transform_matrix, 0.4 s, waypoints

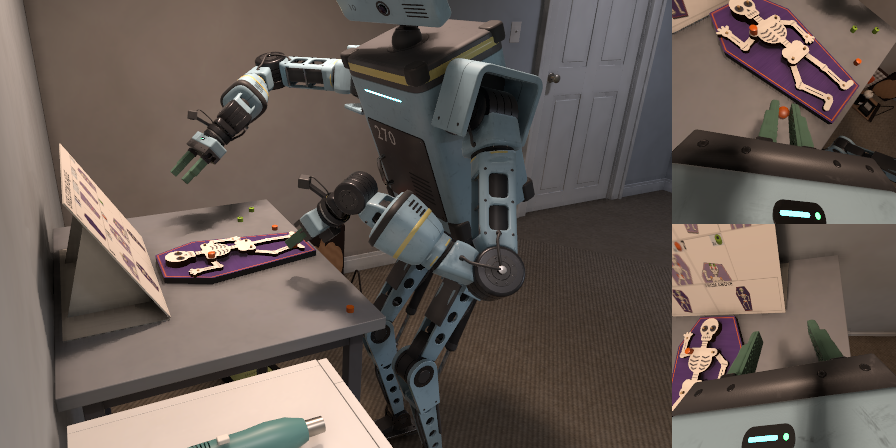R 586 -274 151, 76 15 -64, 20 -98 1, 63. L 421 102 89, 38 -62 -68, -85 -53 0, 15. Base. Camera 835 1147 598, -41 -83 -39, -90 43 2
right matrix: 0.624 0.198 0.756 0.586 0.130 -0.980 0.149 -0.274 0.771 0.005 -0.637 0.151; gripper: 0.063
left matrix: 0.362 -0.849 0.384 0.421 -0.581 -0.528 -0.620 0.102 0.729 0.002 -0.684 0.089; gripper: 0.015
base: 0.000 0.000 0.000

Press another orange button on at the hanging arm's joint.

right matrix: 0.624 0.199 0.756 0.587 0.130 -0.980 0.150 -0.274 0.771 0.005 -0.637 0.151
left matrix: 0.424 -0.787 0.448 0.536 -0.538 -0.617 -0.574 -0.018 0.728 0.002 -0.685 0.089; gripper: 0.000
